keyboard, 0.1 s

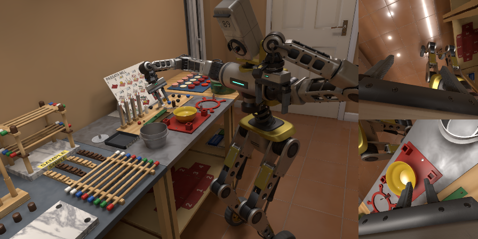R -138 550 1431, 39 90 -18, -85 28 -44, 28. L 278 383 867, 0 100 0, -46 0 89, 110. Base. Camera 709, -4 43 90, 100 10 0

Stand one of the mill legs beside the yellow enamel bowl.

R> a21 r11 w5 i2 e4 j1
